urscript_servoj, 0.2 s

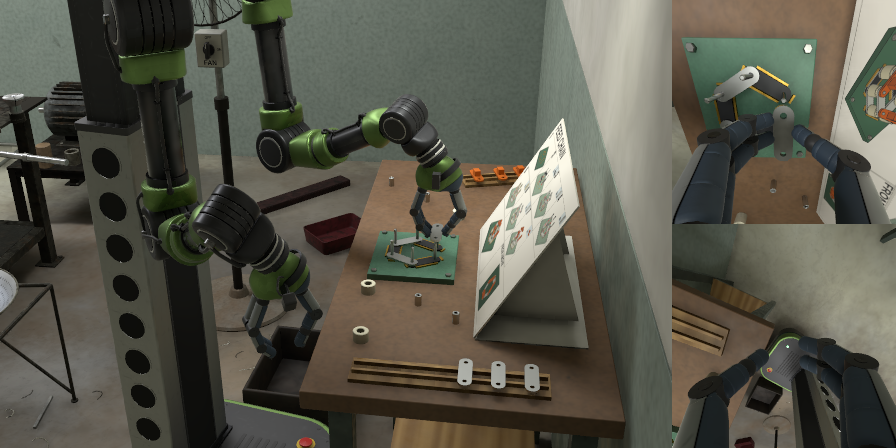R joints 43 -6 128 43 -110 116, 360 -386 97, 0 0 -100, -77 -64 0, 33, tips 0 -26 145, 12 24 146, -12 24 146. L joints -20 -1 119 -16 -81 -157, 479 104 76, 0 -1 -100, 100 9 0, 18, tips 0 17 145, 12 -19 146, -12 -17 147. Torso joints 656. Base. Camera 825 -1350 820, -32 84 -44, 94 35 -3
servoj([0.7522, -0.1107, 2.2410, 0.7453, -1.9147, 2.0314]) # right
rq_move(189) # right
set_thumb([0.000, -0.026, 0.145]) # right
set_index([0.012, 0.024, 0.146]) # right
set_middle([-0.012, 0.024, 0.146]) # right
servoj([-0.3537, -0.0245, 2.0856, -0.2757, -1.4158, -2.7429]) # left
rq_move(220) # left
set_thumb([0.000, 0.017, 0.145]) # left
set_index([0.012, -0.019, 0.146]) # left
set_middle([-0.012, -0.017, 0.147]) # left
set_torso([0.656])
set_base([0.000, 0.000, 0.0000])

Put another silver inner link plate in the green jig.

rq_move(190) # right
set_thumb([0.000, -0.025, 0.145]) # right
servoj([-0.3372, -0.0396, 2.0787, -0.2695, -1.3917, -2.7525]) # left
rq_move(250) # left
set_thumb([0.000, 0.009, 0.142]) # left
set_index([0.012, -0.011, 0.144]) # left
set_middle([-0.012, -0.009, 0.145]) # left
